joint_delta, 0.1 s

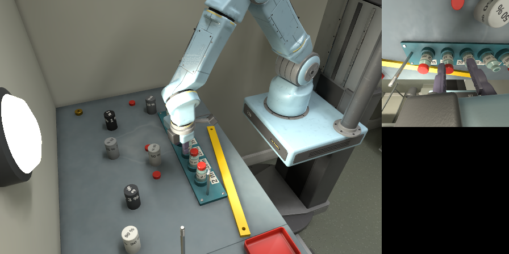R joints -14 36 1 111 -12 42 -9, 510 119 117, -5 -2 -100, 24 -97 0, 38. Torso joints 501. Camera 710 698 736, -27 -71 -65, -94 35 0

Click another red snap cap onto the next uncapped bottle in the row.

R544558540402419563328500
